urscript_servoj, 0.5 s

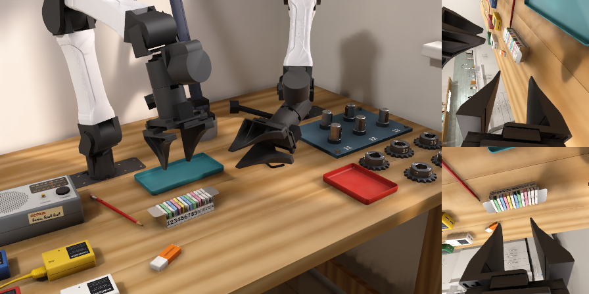R joints 16 -11 115 58 93 14, 303 -226 916, 30 4 -95, -3 100 3, 50. L joints 43 12 137 -32 62 75, 294 -76 877, 26 -87 -41, -10 40 -91, 50. Camera 1063 -596 1347, -76 48 -44, 54 84 -3
servoj([0.2872, -0.1909, 2.0110, 1.0204, 1.6201, 0.2522]) # right
rq_move(86) # right
servoj([0.7479, 0.2117, 2.3984, -0.5535, 1.0906, 1.3167]) # left
rq_move(85) # left

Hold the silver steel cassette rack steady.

halt
